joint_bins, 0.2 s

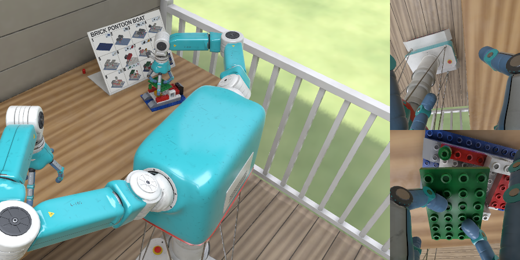R joints 56 81 -57 98 -91 83 1, 454 -444 110, 1 0 -100, -88 -48 -1, 27, tips 0 -20 111, 82 0 119, 0 20 111, -76 0 122. L joints 114 95 -89 128 -62 91 83, 330 330 301, 0 0 -100, 87 49 0, 73, tips 0 43 123, 94 0 111, 0 -43 123, -93 0 111. Torso joints 391. Base. Camera -287 727 1134, 30 -66 -68, -86 -50 10

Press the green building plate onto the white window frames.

117 140 129 124 130 118 139 24 128 128 128 128 128 128 128 128 128 128 128 128 128 128 128 128 128 128 128 147 128 128 128 128 128 128 128 128 128 128 128 128 128 128 128 128
